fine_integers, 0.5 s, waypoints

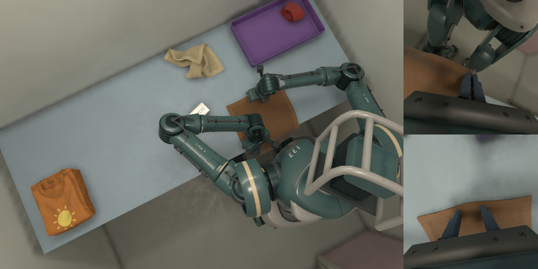R 389 33 822, 7 2 -100, 13 -99 -1, 44. L 158 98 830, -45 -8 -89, -42 90 13, 4. Base. Camera 129 351 2061, 13 -4 -99, -25 -97 0
38938,3331,82192,-31141,-2043,-1150,4384,15825,9799,83035,6258,-25922,-352,410,0,0,0

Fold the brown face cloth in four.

38885,3278,81754,-31092,-1981,-1244,4384,15823,9792,83038,6259,-25917,-374,0,4,6,0
